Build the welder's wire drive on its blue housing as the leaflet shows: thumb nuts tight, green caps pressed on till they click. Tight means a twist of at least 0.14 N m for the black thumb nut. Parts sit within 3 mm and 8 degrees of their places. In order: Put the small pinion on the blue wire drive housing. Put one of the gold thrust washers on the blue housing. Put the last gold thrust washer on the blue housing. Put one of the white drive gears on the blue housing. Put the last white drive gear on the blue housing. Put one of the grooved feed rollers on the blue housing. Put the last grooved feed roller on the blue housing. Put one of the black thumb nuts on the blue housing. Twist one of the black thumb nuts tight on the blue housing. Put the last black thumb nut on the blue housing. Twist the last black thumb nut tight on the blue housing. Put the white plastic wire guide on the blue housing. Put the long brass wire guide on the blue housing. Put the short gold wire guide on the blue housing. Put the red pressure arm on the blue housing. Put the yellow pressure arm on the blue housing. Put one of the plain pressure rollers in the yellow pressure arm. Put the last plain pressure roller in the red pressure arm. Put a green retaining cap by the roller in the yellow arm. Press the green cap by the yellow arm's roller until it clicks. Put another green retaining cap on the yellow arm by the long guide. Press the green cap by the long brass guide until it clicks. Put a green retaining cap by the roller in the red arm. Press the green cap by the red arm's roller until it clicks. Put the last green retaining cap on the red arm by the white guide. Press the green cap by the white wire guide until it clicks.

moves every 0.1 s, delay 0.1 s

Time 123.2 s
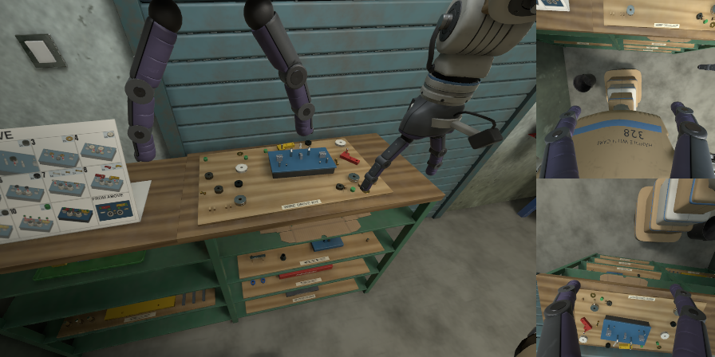C542 R565570330500600500404500471126t500426646i500574647e604493292 L494529297500600500596500530126t500575646i500426647e456480241 E483541

R499498498 L499499498
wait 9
B500499503
B501498509
R500499499 B502495518
B504493528
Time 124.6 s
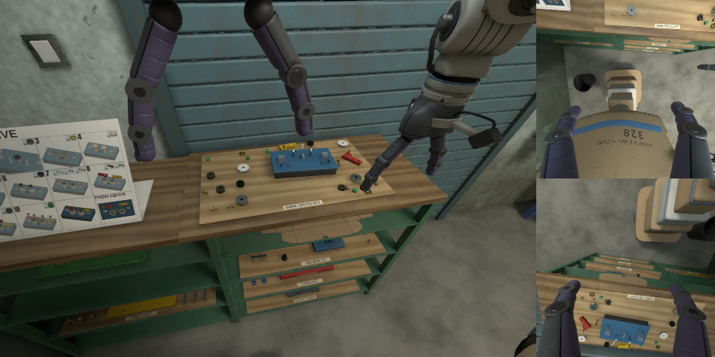C542 R565570330500600500404500471126t500426646i500574647e604493292 L494529297500600500596500530126t500575646i500426647e456480241 E483541

B505490538
B506488547
B507486554
B508485561
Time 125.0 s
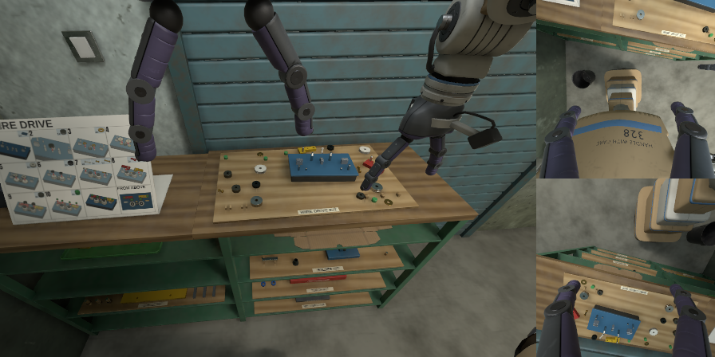C542 R565571330500600500404500471126t500426646i500574647e605493290 L494529297500600500596500530126t500575646i500426647e456480242 E483541

B509483569
B510482574
B511480578
B511480581
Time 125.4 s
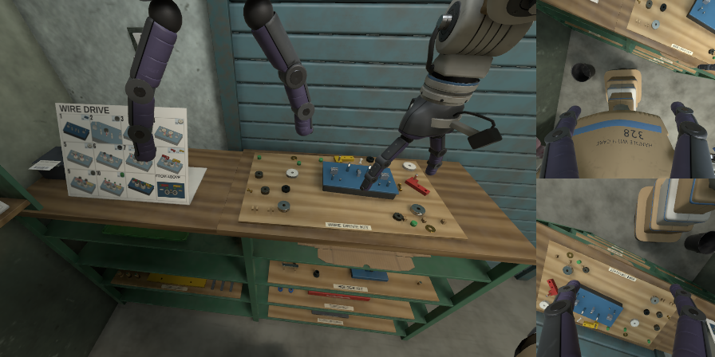C542 R565571330500600500404500471126t500426646i500574647e605493289 L494529297500600500596500530126t500575646i500426647e455480242 E483541

B512479584
B512479586
B512479586
B511479584
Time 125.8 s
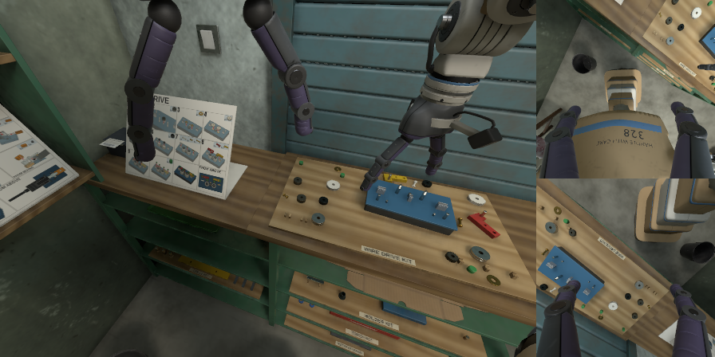C542 R565571330500600500404500471126t500426646i500574647e605493288 L494529297500600500596500530126t500575646i500426647e455480242 E483541

B511479583
B511480578
B511481575
B509483569
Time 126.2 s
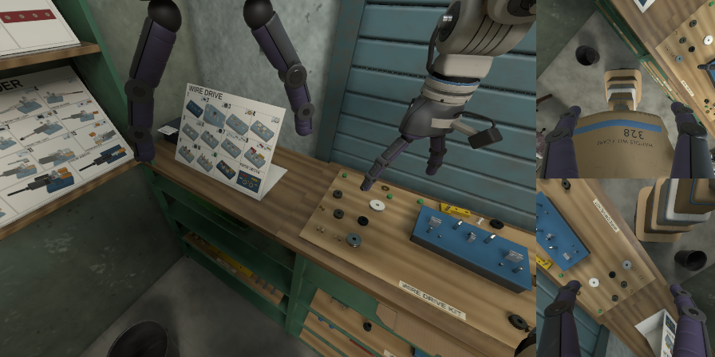C542 R565570330500600500404500471126t500426646i500574647e605493289 L494529297500600500596500530126t500575646i500426647e455480242 E483541

B508485563
B507486554
B506488547
B505490539
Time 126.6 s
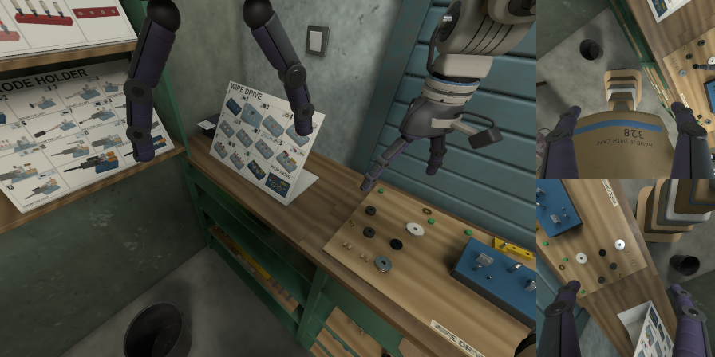C542 R565570330500600500404500471126t500426646i500574647e605493290 L494529297500600500596500530126t500575646i500426647e455480241 E483541

B504492530
B503495521
B501497511
hold
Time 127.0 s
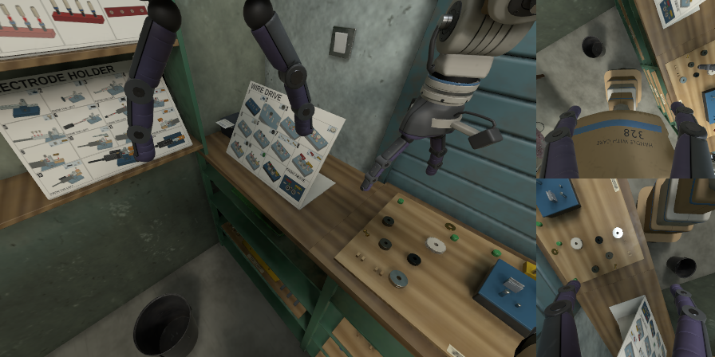C542 R565571330500600500404500471126t500426646i500574647e604493291 L494529297500600500596500530126t500575646i500426647e455480241 E483541

hold
hold
hold
hold
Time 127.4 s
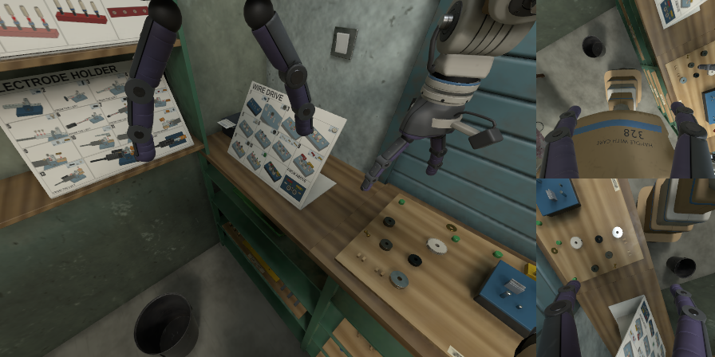C542 R565570330500600500404500471126t500426646i500574647e604493292 L494529297500600500596500530126t500575646i500426647e456480241 E483541

E490500
E465499
E432497
E401496
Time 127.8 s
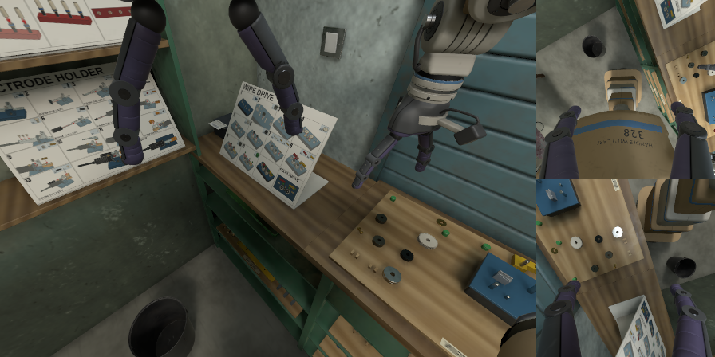C542 R558571334500600500407500464126t500426646i500574647e600493299 L490529296500600500593500536126t500575646i500426647e455480238 E479541

E385496
E389496
E412497
hold
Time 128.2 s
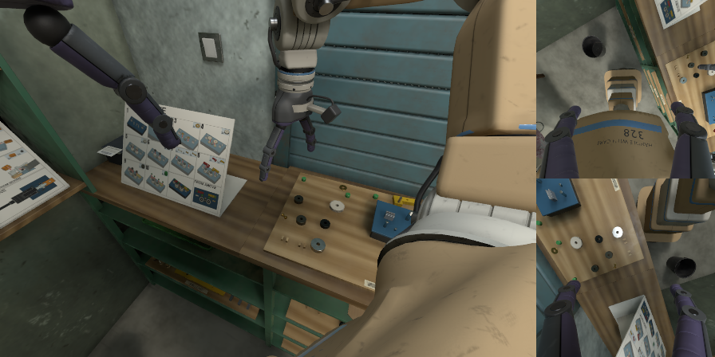C541 R508571347500600500432500427126t500426646i500574647e561493334 L463529284500600500568500573126t500575646i500426647e457480216 E453540

hold
hold
hold
hold
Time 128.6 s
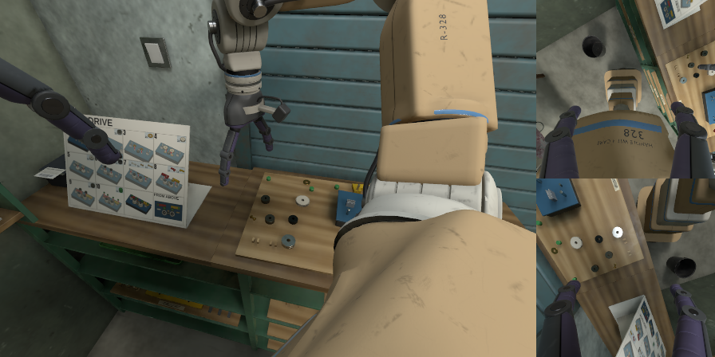C541 R492571347500600500442500419126t500426646i500574647e547494341 L456529278500600500558500581126t500575646i500426647e460481210 E446540

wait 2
R506509500t500508500i500492500e504503502
R513521501t500512500i500488500e510507505
R522535503t500511500i500489500
R529544505t500508499i500490499
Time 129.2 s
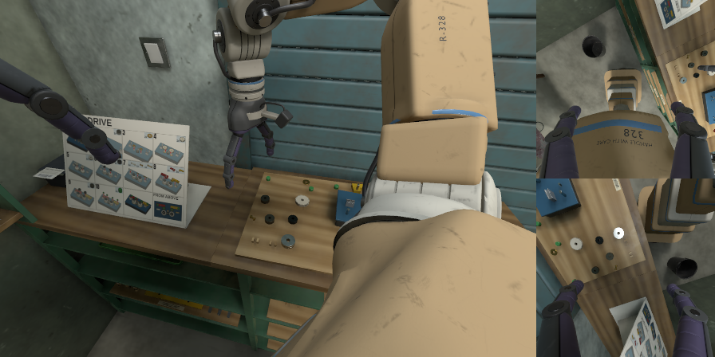C541 R495575348500600500442500419116t500433647i500566647e549495342 L456529278500600500558500581126t500575646i500426647e460481210 E446540

R536549506t500506500i500489500
R541548505t500505500i500489500e531533515
R546543504501501500500t500506500i500488500e536530507
R549538502t500507500i500489497e541529501
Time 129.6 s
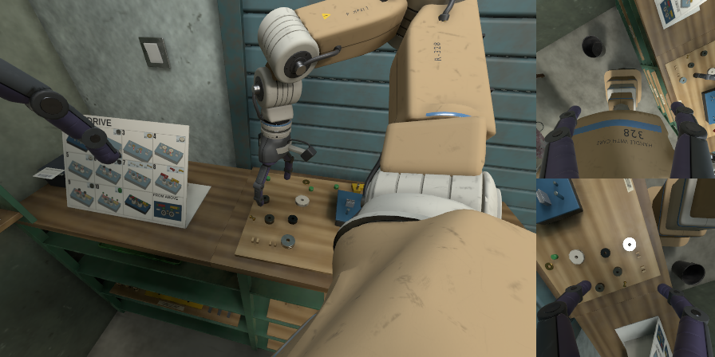C541 R509595350500600499442499419094t500442646i500553647e560507349 L456529278500600500558500581126t500575646i500426647e460481210 E446540

R549529499t500508500i500489493e542526494
R548521498t500508500i500487486e542519487
R548515496t500508498i500488487e535498477
R552512493t500508495i500489491e530480467
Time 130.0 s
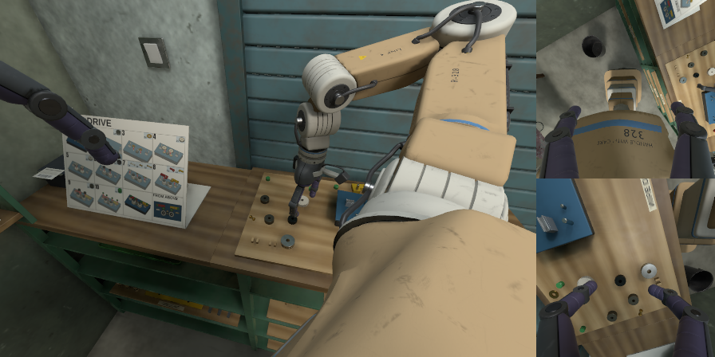C541 R528609351499600499441499419069t500452646i500537640e578518347 L456529278500600500558500581126t500575646i500426647e459480210 E446540

R557508489t500508491i500491496
R560506485500501499500t500510489i500498499
R563505480t500511489i500496500
R562504476t500509493i500498500
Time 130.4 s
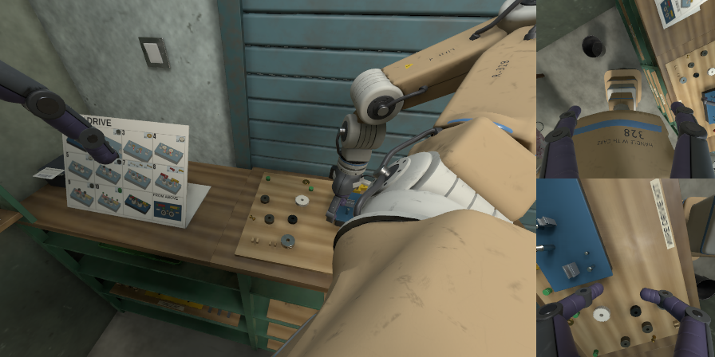C541 R551614348500600500441500419046t500463637i500526631e590509331 L456529278500600500558500581126t500575646i500426647e459481210 E446540

R562503472t500507496
R558504469500501499500t500505499
R552506468499501500500t500495503i500495498e510492459
R538506474t500502500i500499500e481473496
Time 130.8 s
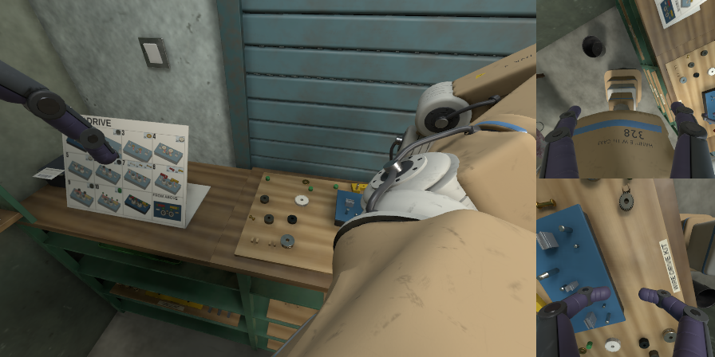C541 R576616338500600500440500420034t500473630i500524631e599504309 L456529278500600500558500581126t500575646i500426647e459481211 E446540

R524502483500500499500e467468521
R518500488e477480517
R516500488e494494502
R517501487i500501500e500499497
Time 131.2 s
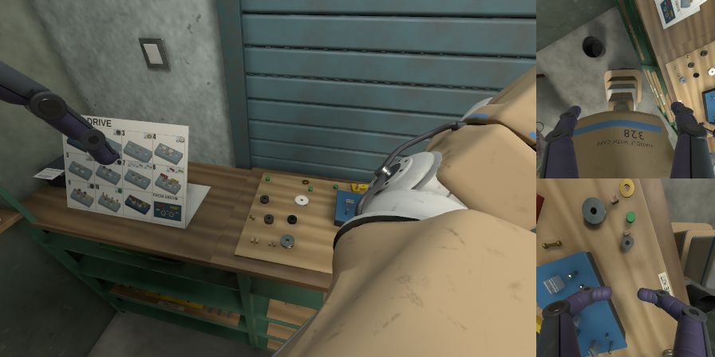C541 R588618330500600500440500420031t500475630i500523631e592495310 L456529278500600500558500581126t500575646i500426647e459481211 E446540

R518501486e500500500
R521504482e499501504
R522508480e501505509
R516516486e505514517
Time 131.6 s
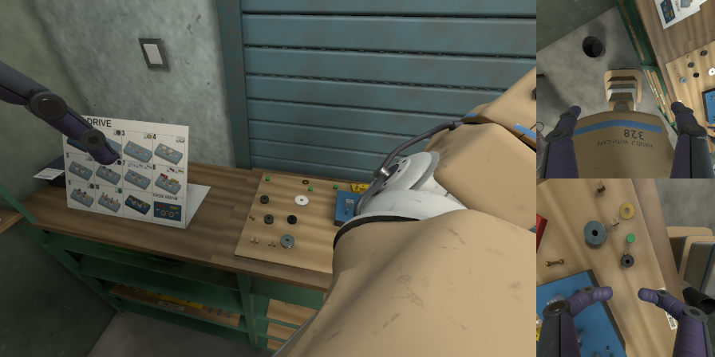C541 R596620324500600500440500420032t500475630i500524631e591495310 L456529278500600500558500581126t500575646i500426647e459481211 E446540

R508521493e508520522
R502519497e506519520
R500513498e503513514
Re501507508
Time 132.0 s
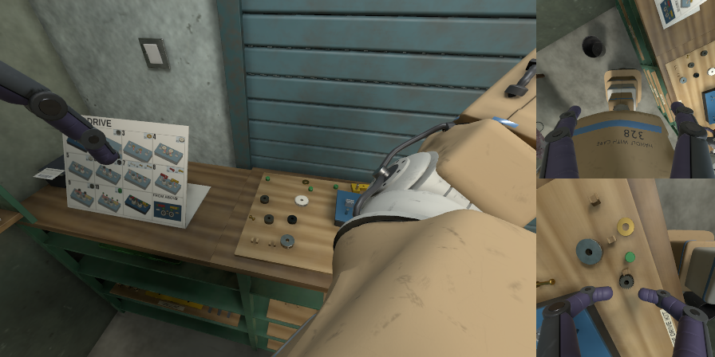C541 R600628321499600500440500420032t500475630i500524631e594501316 L456529278500600500558500581126t500575646i500426647e459481211 E446540

hold
hold
R500499499
hold
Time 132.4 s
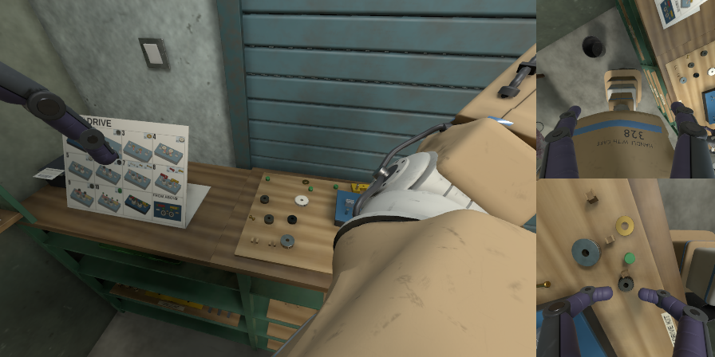C541 R600629321500600500440500420032t500475630i500524631e594502318 L456529278500600500558500581126t500575646i500426647e459481211 E446540

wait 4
R500498498
hold
hold
R500498499
hold
hold
hold
R500500499
R499502499
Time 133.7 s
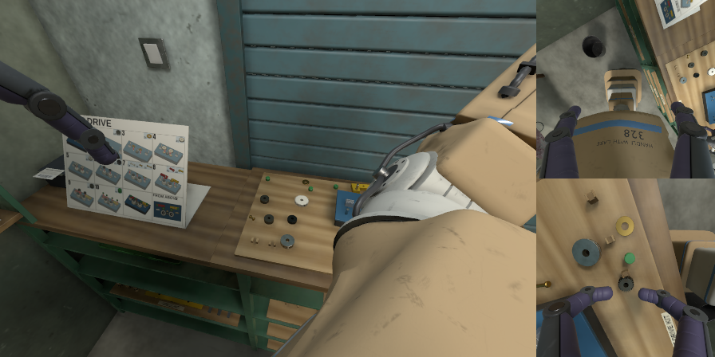C541 R600629321500600500440500420032t500475630i500524631e594502318 L456529278500600500558500581126t500575646i500426647e459481211 E446540

R499504499
R499505499
R499505499
R499504499
